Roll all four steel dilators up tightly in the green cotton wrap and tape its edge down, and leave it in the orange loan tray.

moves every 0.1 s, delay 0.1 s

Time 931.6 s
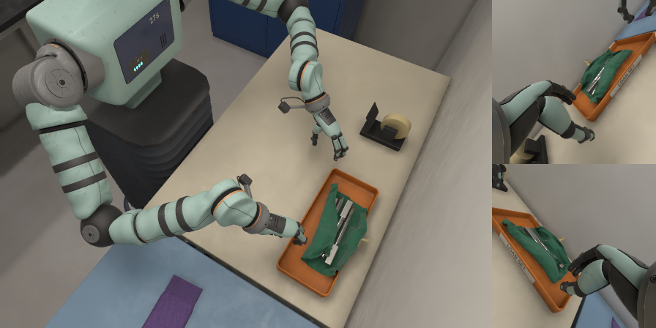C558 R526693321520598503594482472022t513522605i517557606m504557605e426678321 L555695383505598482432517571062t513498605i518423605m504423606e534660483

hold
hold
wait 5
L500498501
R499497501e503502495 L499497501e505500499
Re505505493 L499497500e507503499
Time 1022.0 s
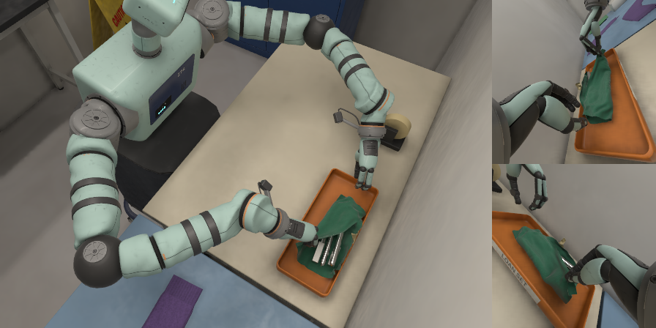C558 R537701324521597511594483469000t509540604i515539604m501542607e438656296 L574698361497597477504523597022t513477604i518444605m504443605e551664462

L507505490498512499500
L506509487498510498500
L504513485499506499500
L502516485499502499500
L501517490
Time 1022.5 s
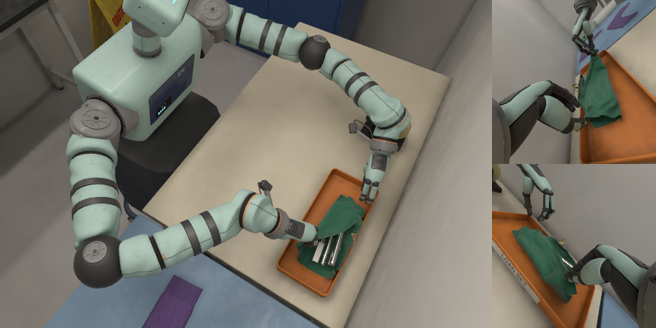C558 R537702324521597511594483469000t509540604i515539604m501542607e438656296 L578704354494597475522526594022t513477604i518444605m504443605e548670448

L500516496
L499514500500500500500
L498513501
L498511500
L497508498
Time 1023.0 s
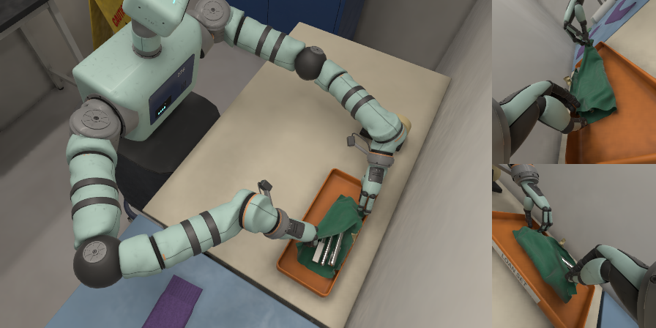C558 R537701324521597511594483469000t509540604i515539604m501542607e438656296 L578713351494596474522526594022t513477604i518444605m504443605e545675443

L496503497
L496498496
L497496496
L497495496m500500501
L497493497
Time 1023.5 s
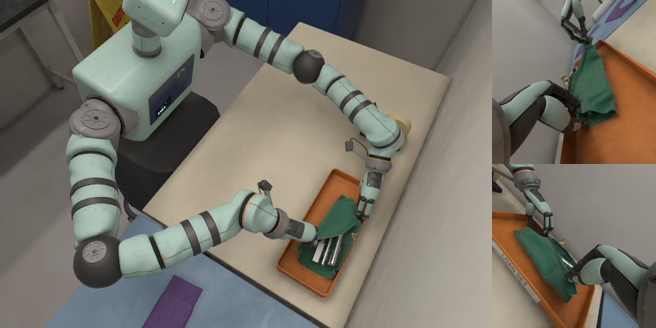C558 R537701324521597511594483469000t509540604i515539604m501542607e438656296 L577715348494597474522526594021t513477604i518444605m504444605e544676440

L497493498m499499501
L498495500
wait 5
Lm500499500
hold
hold
hold
Lm500499500
